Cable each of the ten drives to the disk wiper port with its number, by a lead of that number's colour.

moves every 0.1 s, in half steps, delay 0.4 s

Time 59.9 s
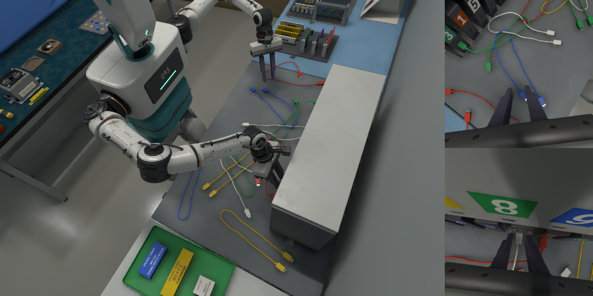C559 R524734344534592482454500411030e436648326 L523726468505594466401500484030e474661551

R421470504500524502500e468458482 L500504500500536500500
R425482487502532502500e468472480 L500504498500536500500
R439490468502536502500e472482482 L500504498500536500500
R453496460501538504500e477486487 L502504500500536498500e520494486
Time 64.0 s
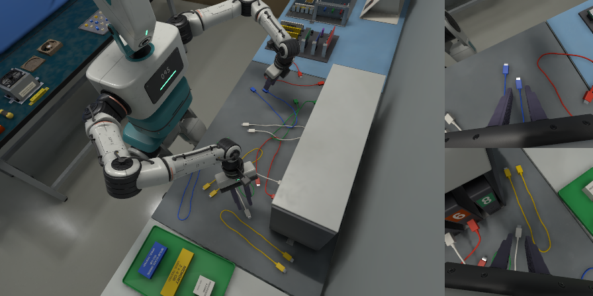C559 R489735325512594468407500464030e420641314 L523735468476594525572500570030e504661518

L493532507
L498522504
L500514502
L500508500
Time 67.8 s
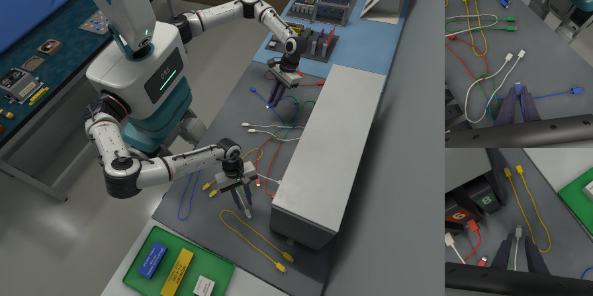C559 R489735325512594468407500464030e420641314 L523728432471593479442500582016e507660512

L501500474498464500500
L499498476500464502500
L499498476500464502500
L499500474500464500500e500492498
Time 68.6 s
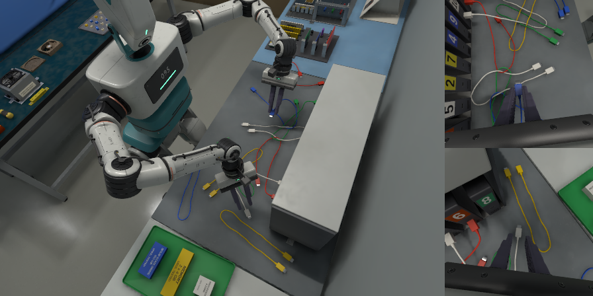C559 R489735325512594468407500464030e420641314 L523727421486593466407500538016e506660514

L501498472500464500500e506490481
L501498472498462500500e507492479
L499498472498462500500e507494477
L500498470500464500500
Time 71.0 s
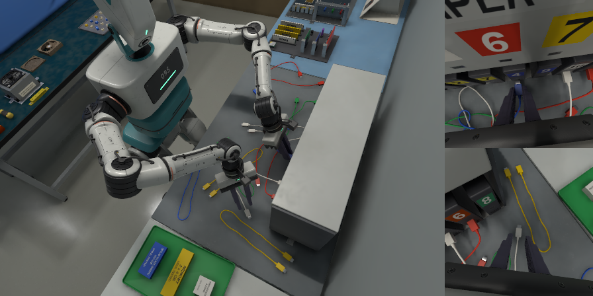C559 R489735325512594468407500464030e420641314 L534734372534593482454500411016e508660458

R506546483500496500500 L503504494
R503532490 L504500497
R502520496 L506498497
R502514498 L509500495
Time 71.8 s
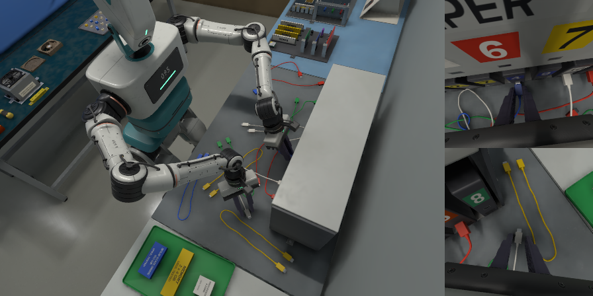C559 R490744321513594468407500463030e421647314 L535735371534593482454500411016e507660457

R502502498 L534502482495500491500e499500494
L539502481493500489500e497496494
L541502479
L539502481
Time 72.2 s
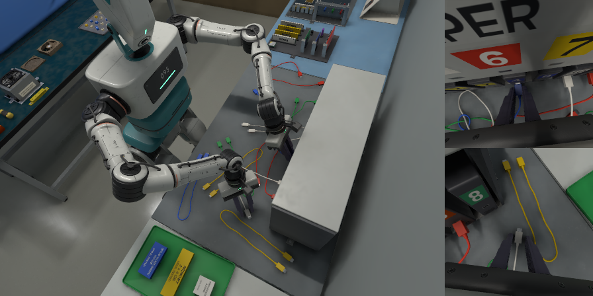C559 R490745322513594468407500463017e421648314 L536735371533593483454500411016e507661456

L504506497500500500500
hold
hold
hold
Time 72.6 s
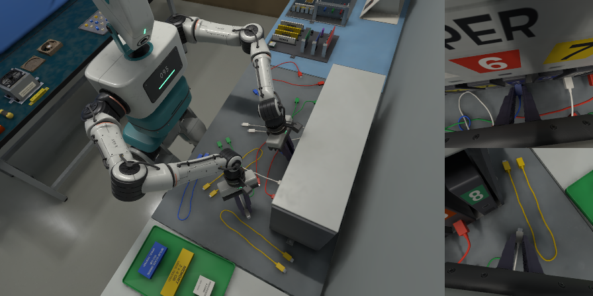C559 R490745322513594468407500463016e421648314 L536735371533593484454501411016e506660455

hold
R500480502500498500500 L507506495500500500514
R499454506500494500500
R499430510500484500500
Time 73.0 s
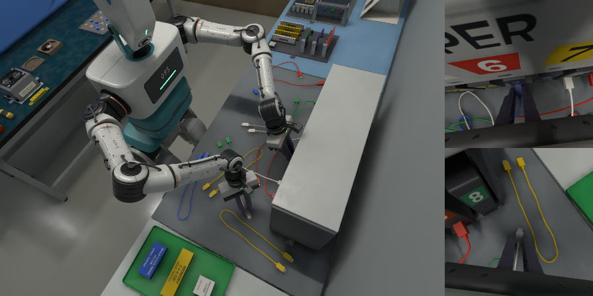C559 R490745321513594468407500463016e422648314 L536735371533593484454501411016e506660455

R501420512500476502500e470456494
R504424513500472502500e474460497 L502506498
R506432513500468500500e474472495 L498496502
R510442513500466500500e476478495 L487480506
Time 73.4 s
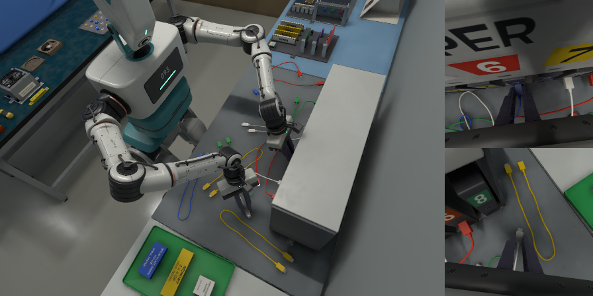C559 R490740322514594468408500461016e420645313 L536735371533593485454501411016e506660455

R514450514500466500500e482482498 L472464513498502500500
R518450514500468500500e486484498 L445462519498506498500
R518448514498468498500e490486501 L421470519498510498500
R522442517498468498500e492484503 L409480499499514496500
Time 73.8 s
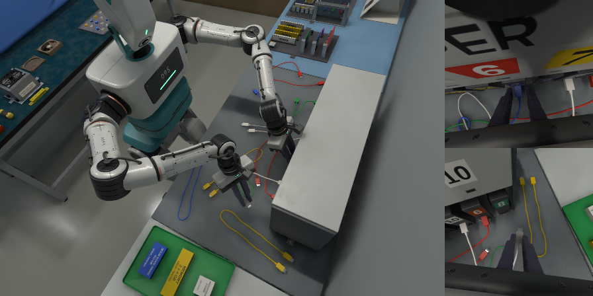C559 R491724325520594472419500442016e413637312 L537735370533593484454501411030e506660455

R530438518500468500500e499486506 L404488476497520496500
R546456506500474500500e517492512 L406492464497526494500
R559482493500482500500e532502516 L410494459495528493500
R554500484500490500500 L417494458493530493500
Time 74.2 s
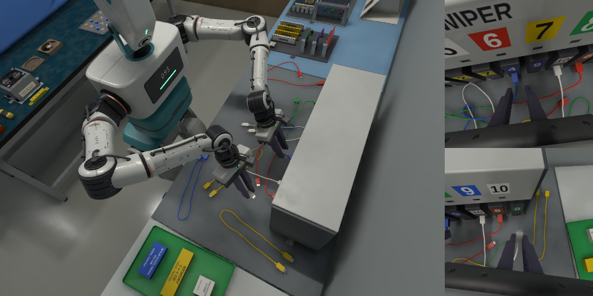C559 R494712328527594477436500423016e410633311 L526728374534592481450500413030e508654461

R542508483 L419494458491532493500
R524506489 L416496460491534493500e487496472
L416496460491534493500e486496470
L413494457491530495500e484500468
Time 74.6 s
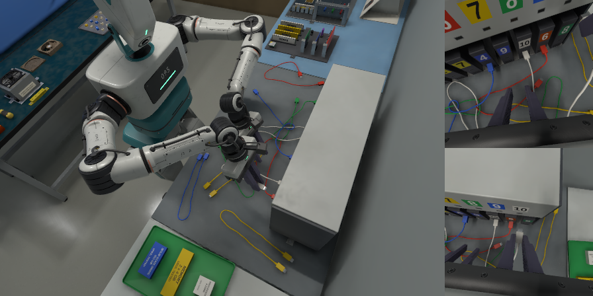C559 R505703329531594484453500412016e415633315 L503725366534589470433501426030e506652454

L409494457492526497500e477500459
L411496455494520497500
L417498456494516499500
L438506462496510500500
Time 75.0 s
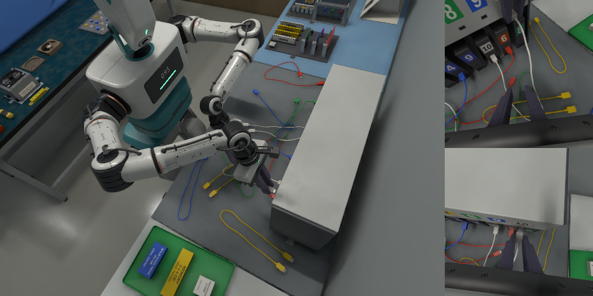C559 R510704327531594484454500411016e417634315 L487724358531585458418501442030e503652450

L461512471498506500500
L482510484
hold
hold
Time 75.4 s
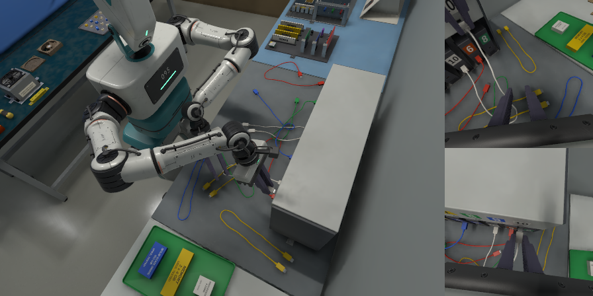C559 R509704327531593483454500411016e417634315 L465723347524582448410500457030e496653437

hold
hold
R504498499
R510496497
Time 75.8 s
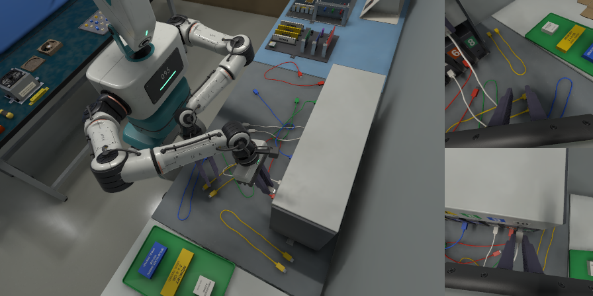C559 R510704327531593483454500411016e417634315 L462725344524582448409500459030e494655435

R511498495
R509500495
R511500493
R517500490498500498500
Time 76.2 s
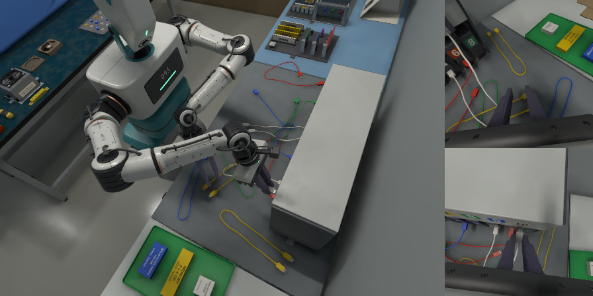C559 R511703327531594484454500411016e418634316 L462725344524582448409500459030e494655435

R522500489497500496500
R526502485497500492500
R532502482495500489500
R535500480495500489500
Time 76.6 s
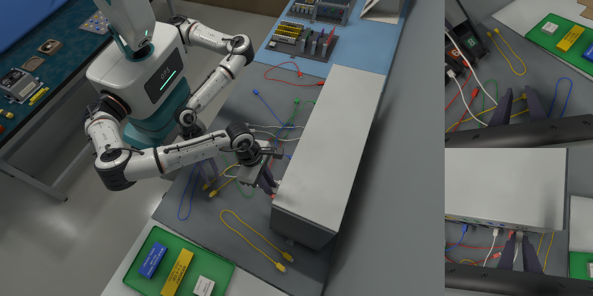C559 R512703326531594484454500411016e419635316 L461725344524582448409500459030e494655435

R532500482
R532500484e502496502
R522500489497500492500
R513500494497500494500
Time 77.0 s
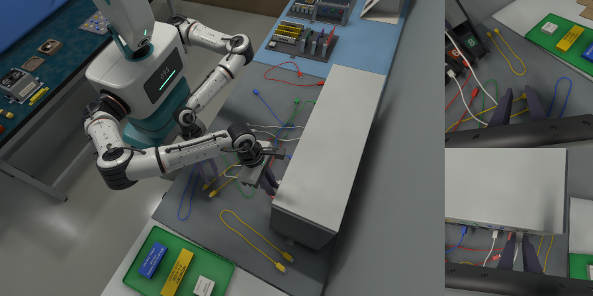C559 R513703326531593483454499411016e420635317 L461724344524582447409500459030e494655435

R504500497499500496500
R500500500500500498500
R500500500
hold
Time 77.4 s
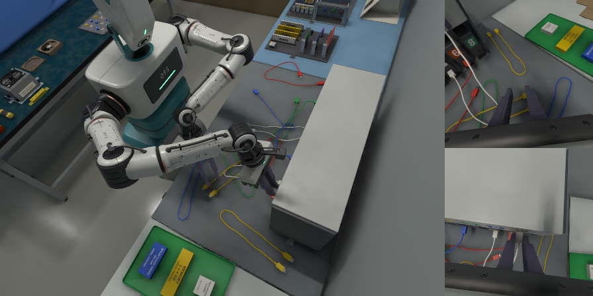C559 R513703326531594483453499411016e420634317 L461725344524582448409500459030e494654435

hold
hold
hold
R498500502
hold
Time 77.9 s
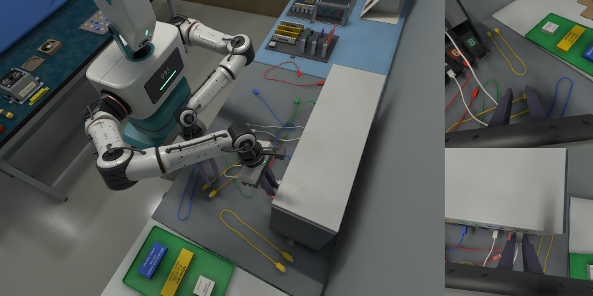C559 R513703326531593483453500411016e420634317 L462725344524582448409500459030e494654435

hold
R498500502500500500514 L498474502
L497450506500502500500
L499446506500512500500
L500454504500524500500e518472530
R498500500 L501472504500530500500
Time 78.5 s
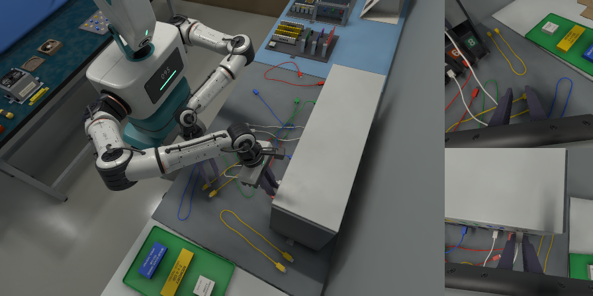C559 R513703326532593483453500411016e419634317 L462724344523582448409500459030e494653435

R498498500 L504488502500534500500
R489482507 L502504500500536500500
R474464513500502500470 L500510500500534500500
R445462517500512500500 L498512500500534500500
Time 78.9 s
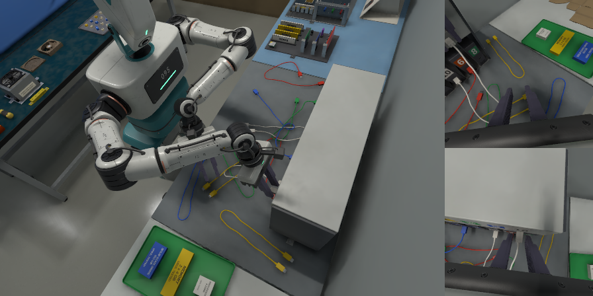C559 R513703326532593483453500411030e419634316 L461713345517582445404500471030e498648441

R423472517500522502500e453468488 L500512498500534500500
R425484501502530502500e457474491 L500512498500534500500
R435494484502534502500 L500510500500536500500
R446500477502534502500 L500510500500536500500
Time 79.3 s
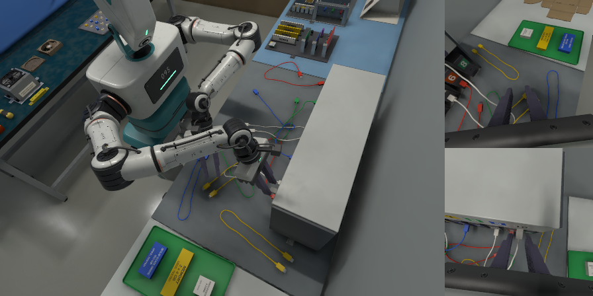C559 R508698328532593483452500412030e414631315 L462714345502582442400500497030e502652447

R455502474502534502500 L500510500500534500500e503518504
R461502475500534502500 L498512500500534500500e502518502
R463502475500534502500 L500512500500536500500
R463502475500534500500 L500514500500536500500
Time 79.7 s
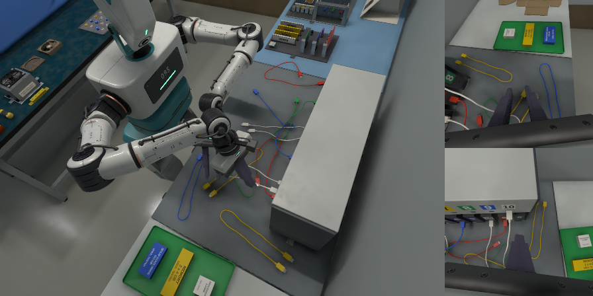C559 R493695327527593476433500426000e405627313 L462716345486582444403500524030e504656450

R461500475502534500500 L498514500500536498500
R457500473502534502500 L498516500500536498500
R453502470500534502500e476494495 L500520498500534500500
R444504463500532500500e463498489 L498534498498530500500
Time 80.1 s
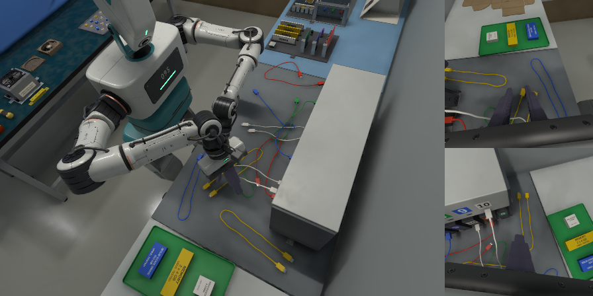C559 R484695321519594471416500446000e402626311 L462719345472582450412499548030e504662450

R437502458500530500500e452508484 L496546498498526498500
R442502463500522500500e455512486 L496552498500516498500
R457502473500514502500e465510490 L500548498
R478502485e483506494 L500528500
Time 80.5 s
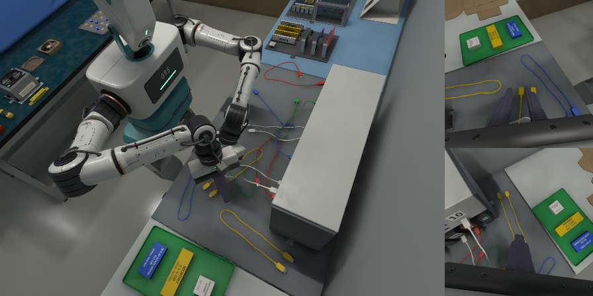C559 R474696315511594467405500469000e395626309 L462723345459582459428499570030e502669446

Re496500500 L500508500
R500500500500500500500
hold
L498504500
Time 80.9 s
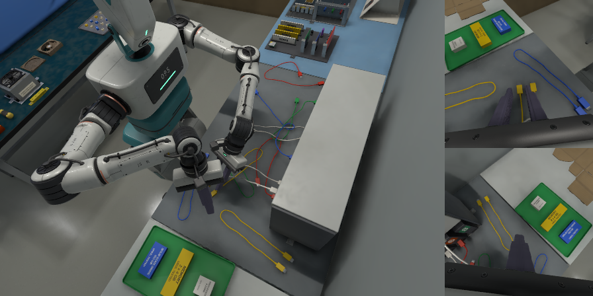C559 R463696308506594466401500484000e387628307 L461734344456582463435500576030e499674444

L493522493
L487542488500502500500
L489542489
L493532493500502500500
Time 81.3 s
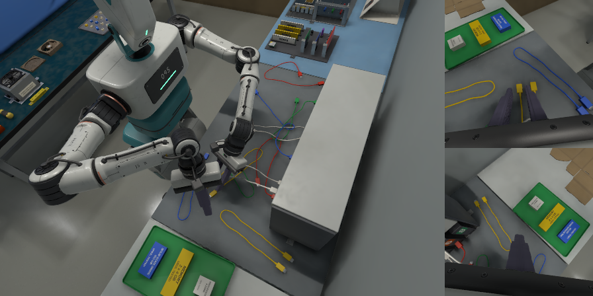C559 R463696307506594466401500484000e387628307 L461734344456582463435500576030e500674444

L496522498
L498514498
L500508498
L500504500
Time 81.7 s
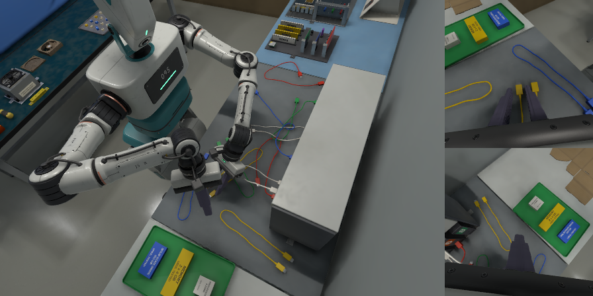C559 R463696307506594466401500484000e387628307 L459742342456582463436500577030e496679441

hold
hold
L500500500500500500470
hold
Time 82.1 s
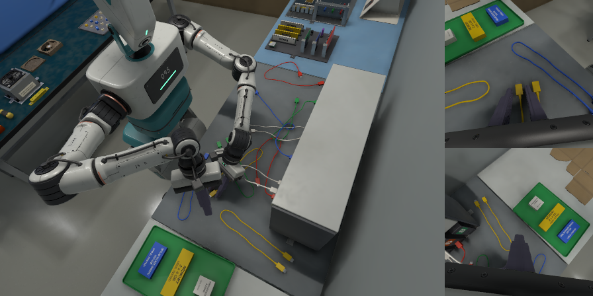C559 R463696307506594466401500484000e387628307 L458745342456582464437500577030e496680441

hold
hold
hold
hold
hold
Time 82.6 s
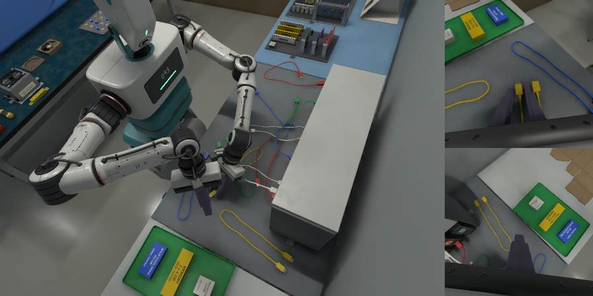C559 R463696307506594466401500484000e387628307 L458745342456582464437500577016e496680441

hold
L504474502500496500500e509480505
L505444505500492500500e519460512
L509418509500488500500e526446521
L513402512500482500500
L522398517500474502500
L529404524500470502500
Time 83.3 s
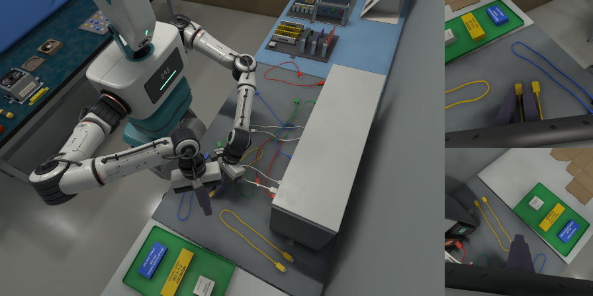C559 R463696307506594466401500484000e387628307 L459741342457582462435500576016e498676442

L544428536500468502500
L555452545502464500500e526452566
L557470545500464502500
L555478543500464500500
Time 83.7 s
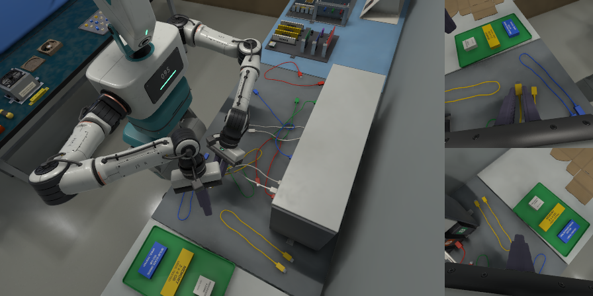C559 R463696307506594466401500484000e387628307 L462722345462582457425501566016e503666448

L551480541502464500500
L548482538502464500500
L546484536500464500500
L544484534500462500500
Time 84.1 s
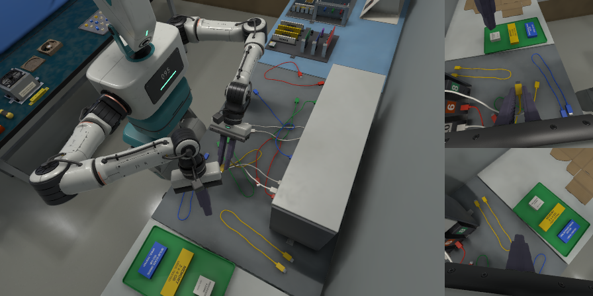C559 R463696307506594466401500484000e387629307 L474710355477581447409500541016e509655465

L544488534500462500500e500472534
L544490534502464500500
L542492533502464500500
L542498535500464500500
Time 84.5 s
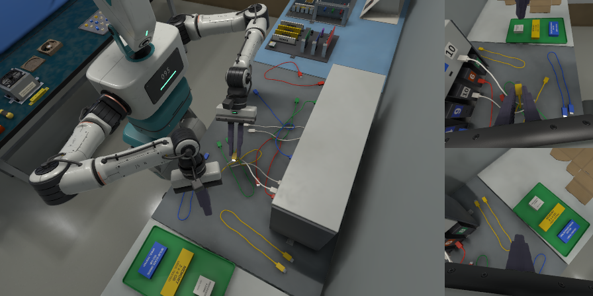C559 R463696307506594466401500484000e387629307 L485705363492581442401500513016e511650476

L544500536500462500500
L544504534500462500500
L544510534500464500500
L546516536500464500500
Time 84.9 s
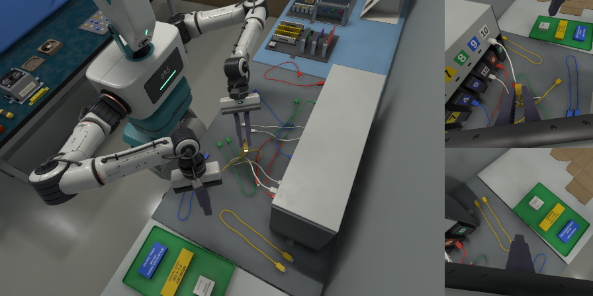C559 R463696307506594466401500484000e387628307 L495703371509581443401500485016e511646482

L546522538500462500500e501500512
L548526538500462500500e501504510
L550530538502464498500e503510510
L553536543502464500500e501514506
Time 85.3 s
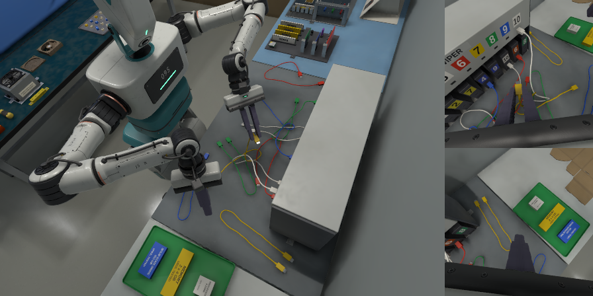C559 R463696307506594466401500484000e387628307 L505705378525581447409500458016e510646486

L561542548500462500500e502518514
L566546552500464498500e503524523
L572550555500468498500e501524524
L574554551500472500500
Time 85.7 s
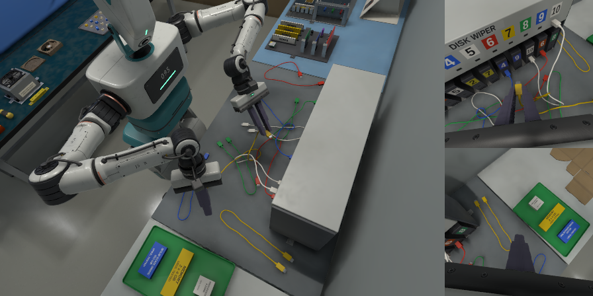C559 R463696307506594466401500484000e387628307 L516711387539581456425500434016e511648489

L575560531500478500500
L573562509500482498500
L560546491500490500500
L544524483
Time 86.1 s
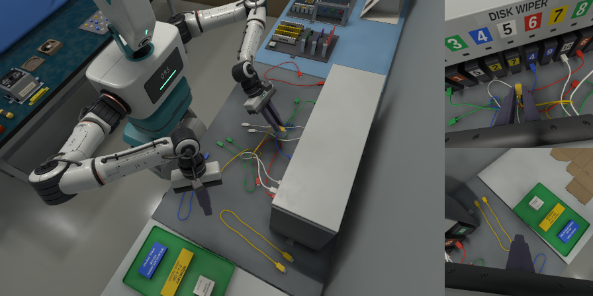C559 R463696307506594466401500484000e387628307 L531722399549581468445500417016e511653494

L524508487
L507502495498500498500
hold
L500500502500500500500
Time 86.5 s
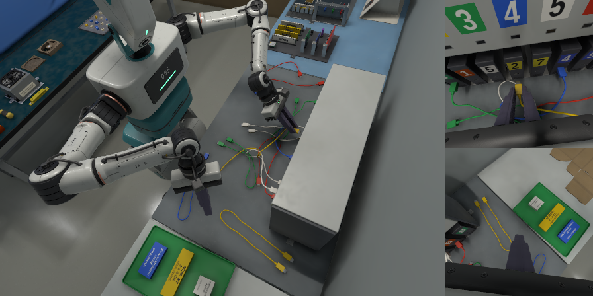C559 R463696307506594466401500484000e387628307 L545733400552581474454500411016e512659490

L500500500
hold
hold
L504500497
